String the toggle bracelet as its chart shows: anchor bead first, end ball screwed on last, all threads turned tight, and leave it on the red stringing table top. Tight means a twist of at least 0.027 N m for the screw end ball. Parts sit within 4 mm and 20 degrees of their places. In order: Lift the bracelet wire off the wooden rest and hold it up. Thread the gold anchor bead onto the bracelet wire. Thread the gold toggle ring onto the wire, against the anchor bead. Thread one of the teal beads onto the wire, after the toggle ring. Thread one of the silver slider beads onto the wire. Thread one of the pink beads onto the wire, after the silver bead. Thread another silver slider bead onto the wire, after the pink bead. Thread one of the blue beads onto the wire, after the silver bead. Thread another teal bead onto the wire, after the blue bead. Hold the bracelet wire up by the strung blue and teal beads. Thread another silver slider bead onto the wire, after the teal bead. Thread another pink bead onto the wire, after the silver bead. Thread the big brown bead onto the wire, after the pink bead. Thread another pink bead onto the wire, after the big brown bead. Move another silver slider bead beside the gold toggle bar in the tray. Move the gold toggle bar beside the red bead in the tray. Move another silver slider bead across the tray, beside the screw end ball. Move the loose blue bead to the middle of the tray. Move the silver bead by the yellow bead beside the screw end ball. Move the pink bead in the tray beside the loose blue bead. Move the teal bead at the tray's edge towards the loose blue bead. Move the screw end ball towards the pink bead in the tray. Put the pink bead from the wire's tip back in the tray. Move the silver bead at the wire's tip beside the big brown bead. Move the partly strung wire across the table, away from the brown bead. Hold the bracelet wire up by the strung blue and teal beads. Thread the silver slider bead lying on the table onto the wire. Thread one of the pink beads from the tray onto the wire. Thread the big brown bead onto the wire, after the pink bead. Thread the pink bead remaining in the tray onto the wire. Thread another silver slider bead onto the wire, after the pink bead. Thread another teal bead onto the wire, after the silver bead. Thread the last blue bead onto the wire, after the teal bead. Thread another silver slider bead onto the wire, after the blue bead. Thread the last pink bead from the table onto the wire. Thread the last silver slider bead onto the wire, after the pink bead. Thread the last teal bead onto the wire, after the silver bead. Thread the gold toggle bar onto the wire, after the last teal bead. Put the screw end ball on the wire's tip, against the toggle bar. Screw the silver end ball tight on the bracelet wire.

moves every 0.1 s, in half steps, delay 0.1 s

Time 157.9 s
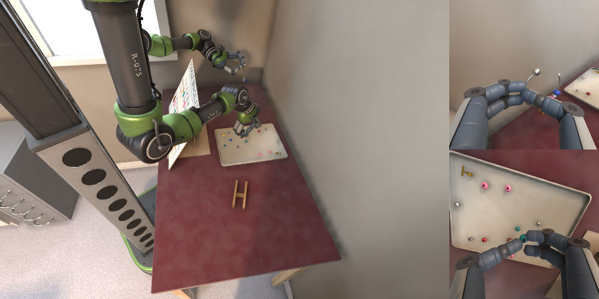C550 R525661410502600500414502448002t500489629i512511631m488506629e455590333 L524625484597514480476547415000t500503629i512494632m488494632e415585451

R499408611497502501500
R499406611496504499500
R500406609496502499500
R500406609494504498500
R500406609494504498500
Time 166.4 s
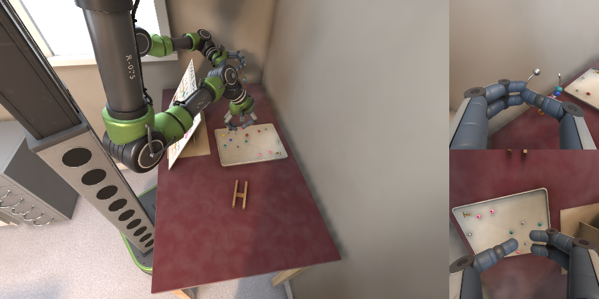C550 R517646399500600500400500493016t500483630i512516630m488516630e451589326 L524625484597514480476547415000t500503629i512494632m488493632e415585451

L522456498500498500500
L527448497
L527446495
L525452496
L518462498
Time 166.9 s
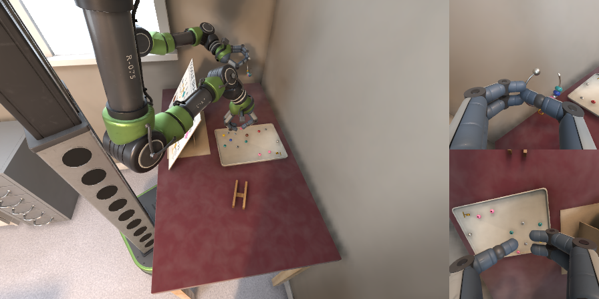C550 R517646399500600500400500493016t500483630i512516630m488516630e451589326 L529617484597514481477547415000t500503629i512494632m488493632e417585451

L511476498
L504486500
hold
hold
hold
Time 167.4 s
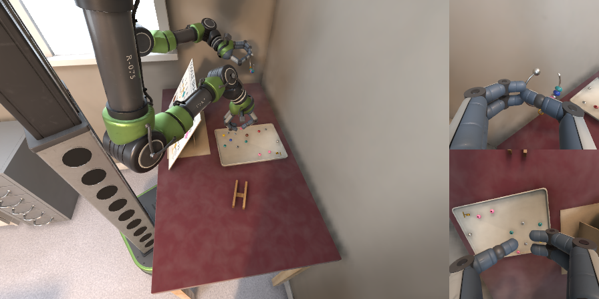C550 R517646399500600500400500493016t500483630i512516630m488516630e451589326 L531613484597514481477547415000t500503629i512494632m488493632e418584451

hold
B497500497
B489502486
B478504470
B467507453
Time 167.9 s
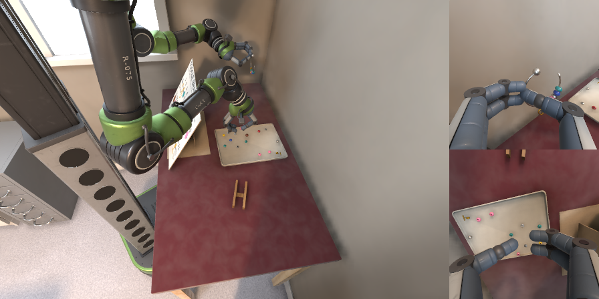C550 R516647396500600500400500495016t500483630i512516630m488516630e449589324 L532614480597514479475547415000t500503629i512494632m488493632e417584450

B457509440
B450511431
B447511427
B447512426
B450511429
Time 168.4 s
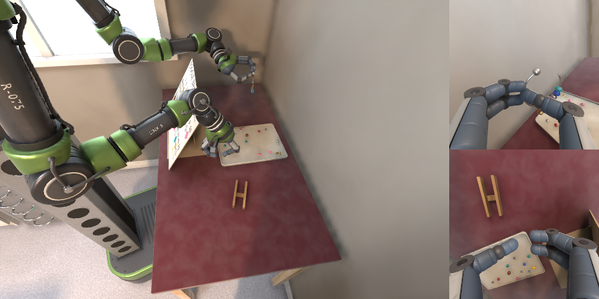C550 R495646361500600500402500518016t500483630i512516630m488516630e418588308 L530612439590514458457547423000t500503629i512494632m488493632e413584438

B456510437
B464508449
B474506463
B486502480
B494497489
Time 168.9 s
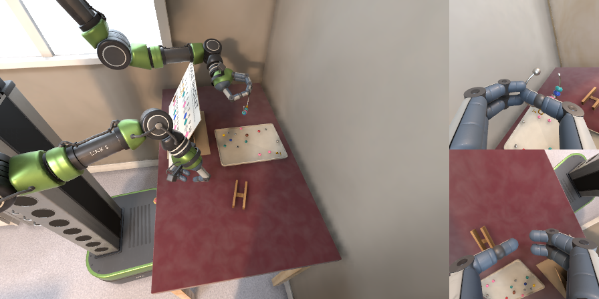C550 R474646338500600500407500536016t500483630i512516630m488516630e386589300 L523612409580514442443547433000t500503629i512494632m488493632e408584428

B495490484
B491480469
B485470453
B479462440
Lt500497498 B475457431
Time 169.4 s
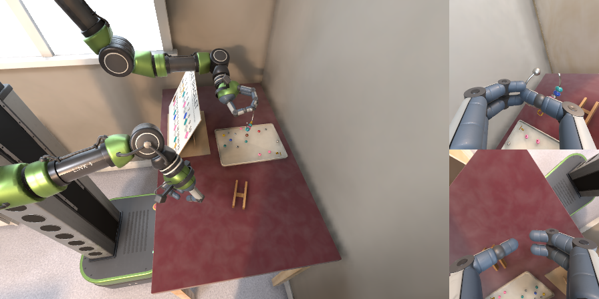C550 R472646323500600499410500543016t500483630i512516630m488516630e378589291 L526614390575514435437547437000t500503629i512494632m488493632e411584416

B474454426
B474455426
B476457429
B479462437
B483468448
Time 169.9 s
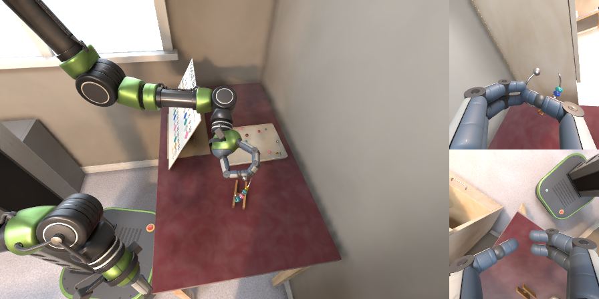C550 R447646268500600501425500566016t500483630i512516630m488516630e352589266 L517613317554514417423547457000t500503629i512494632m488494632e415584379

B487477463
B493487479
hold
hold
hold
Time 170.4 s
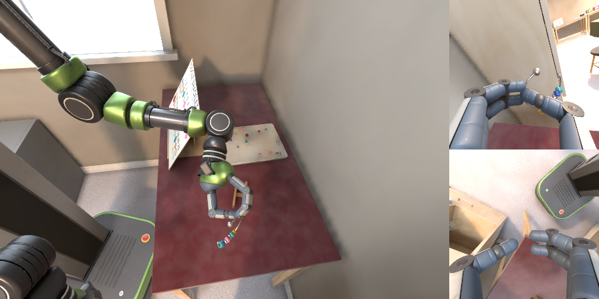C550 R436646252500600501431500573016t500483630i512516630m488516630e338589257 L510613295547514413419547464000t500503629i512494632m488494632e415584362

hold
hold
hold
hold
hold
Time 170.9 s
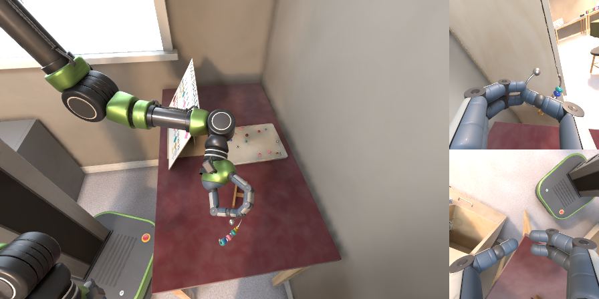C550 R436646253500600500431500573016t500483630i512516630m488516630e338589258 L511613295547514413419547464000t500503629i512494632m488494632e414584363

hold
hold
hold
hold
hold
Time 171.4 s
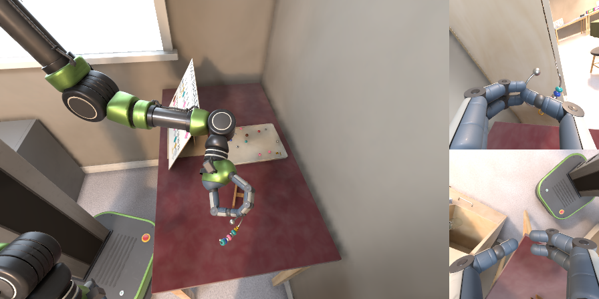C550 R437646253500600500431500573016t500483630i512516630m488516630e338589257 L511613296547514413419547464000t500503629i512494632m488494632e414584363

hold
hold
hold
R498504501 L498504501
R498518501e503518501 L498518501e502518499
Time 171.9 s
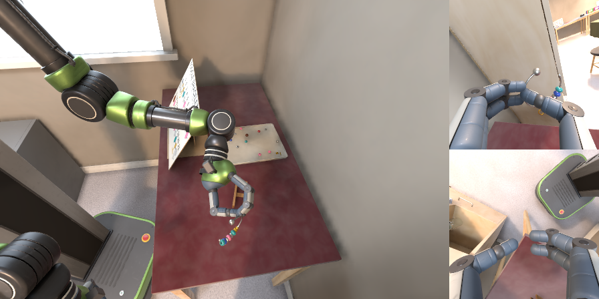C550 R436646253500600500431500573016t500483630i512516630m488516630e338589257 L511613295547514413419547464000t500503629i512494632m488494632e414584363

R498538501e503536501 L498536501e502536499
R498556501e503552501 L497554499e503552501
R500564500e503558501 L498564501e504556500
R500564500e503558501 L498564501e504556500
R499554498e501558502 L498554501e502556499
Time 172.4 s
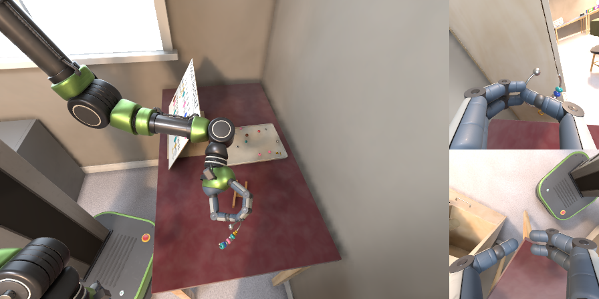C550 R436655253500600500431500573016t500483630i512516630m488516630e338595257 L511621295547514413419547464000t500503629i512494632m488494632e415590363

R497534499e500548500 L498534501e500548500
L497516499
hold
hold
hold
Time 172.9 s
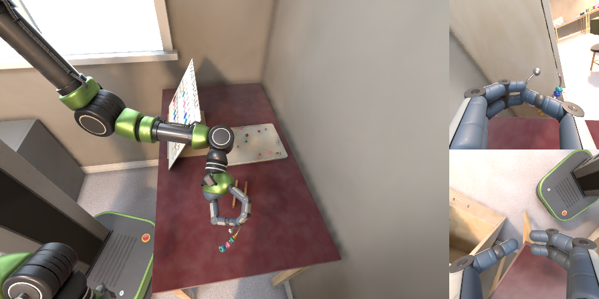C550 R436660253500600500431500573016t500483630i512516630m488516630e338603257 L511627295547514413419547464000t500503629i512494632m488494632e414598363

hold
hold
L482508506500498500500
L463518512500496500500
R498500501 L434534522500494500500
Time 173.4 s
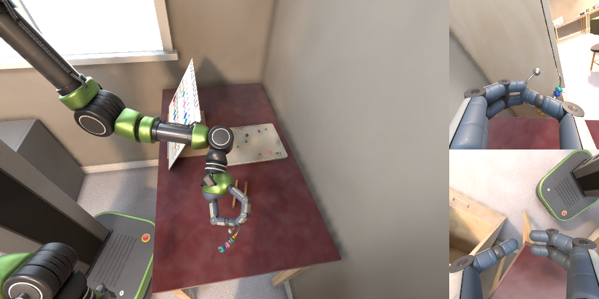C550 R436660253500600500431500573016t500483630i512516630m488516630e338603257 L510628296547514413419547464000t500503629i512494632m488494632e414598363

L413546530500492500500
L400554535500490500500
L392558538500488500500
L391558539499488498500
L391560539499488498500
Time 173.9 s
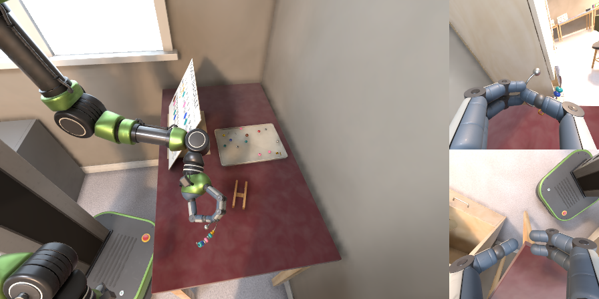C550 R436661253500600500431500573016t500483630i512516630m488516630e338603257 L494637302552514416422547460000t500503629i512494632m488494632e397603365

L391562539500488500500
L395564538498486501500
L412564536496482505500
L435564531492476510500
L461554525487476517500
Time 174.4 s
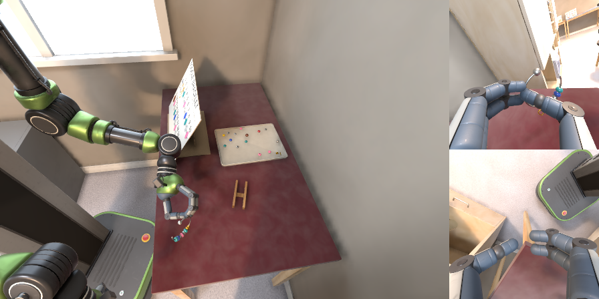C550 R436661253500600500431500573016t500483630i512516630m488516630e338603257 L475649309560514421425546452000t500503629i512494632m488494632e375605368

L479542519482478525500
L490532515478480529500
L495526512474482531500
L496524509473482532500
L496522509473484532500
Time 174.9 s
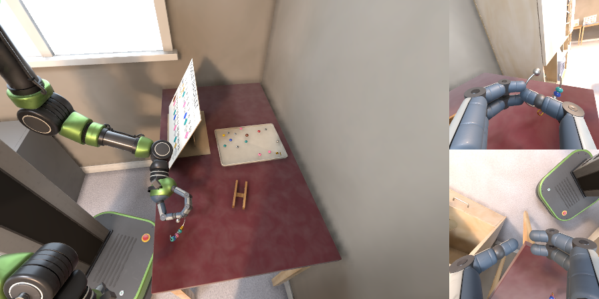C550 R436661253500600500431500573016t500483630i512516630m488516630e338603258 L472656312567515428427529438000t500503629i512494632m488494632e370604368

L495520507473484532500
L497518506473484532500
L496518505472484531500
L496520505472486531500
L495520503472486531500
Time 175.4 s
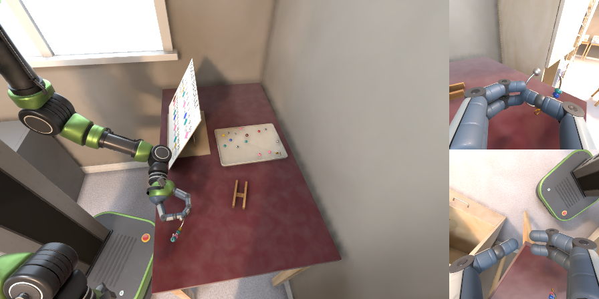C550 R436661253500600500431500573016t500483630i512516630m488516630e338603258 L472661314572517433432499427000t500503629i512494632m488494632e371604368

L495520503471486533500
L494524501473484532500
L493528500475484533500t500495497m500506496
L500538496487486533500
L507548489500490535500t500494496i500506496
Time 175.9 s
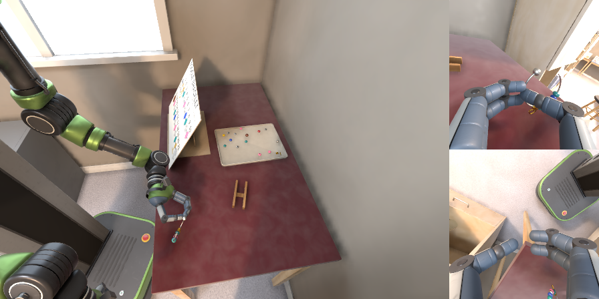C550 R436661253500600500431500573016t500483630i512516630m488516630e338603257 L471666314574521437443472423000t500503629i512494632m488493632e372605368

L518552483512496537500
L523550480521498536500t500493495i500507495m500507495
L519536482527500535500t500495497i500506496m500505496
L515524486529500534500t500496498i500505497m500504497
L508510490529500534500
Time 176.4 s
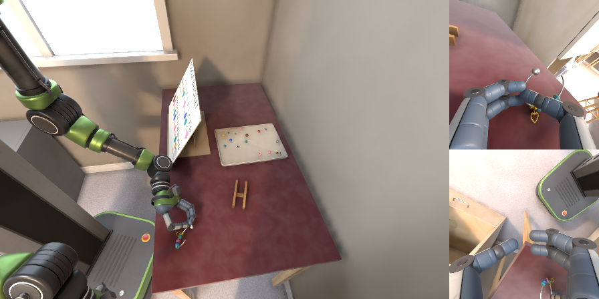C550 R436661253500600500431500573016t500483630i512516630m488516630e338603257 L474675311569544442452467419000t500503629i512493632m488494632e376605368

L506506494529500534500
L504504495529500534500
L507504496529500534500
L506504494529500534500
L507504496530500536500
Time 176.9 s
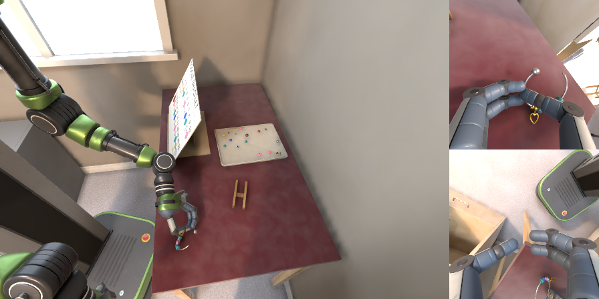C550 R436661253500600500431500573016t500483630i512516630m488516630e338603258 L475677310556568452459473413000t500503629i512493632m488494632e376605368

L504504495530500536500
L505504497530500536500t500495497i500507496m500505497
L504504495529500534500
L504506495529500534500t500493496m500506496
L502506496529500534500i500508495
